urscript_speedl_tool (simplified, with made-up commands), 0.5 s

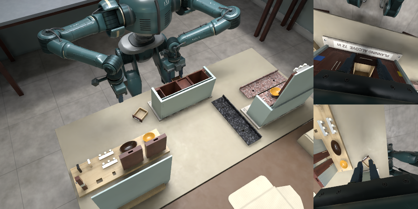R -170 829 644, 0 100 0, -48 0 88, 18. L 104 935 862, 10 98 -18, 87 0 49, 60. Base. Camera 1039, 0 81 59, 100 0 0

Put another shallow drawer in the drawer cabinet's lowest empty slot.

right: speedl(in_tool([0.000, 0.000, 0.000, 0.00, 0.00, 0.00]), a=5)
right: rq_move(212)
left: speedl(in_tool([-0.060, -0.001, 0.011, 0.00, 0.00, 0.00]), a=5)
left: rq_move(130)
set_base([0.000, 0.000, 0.000])
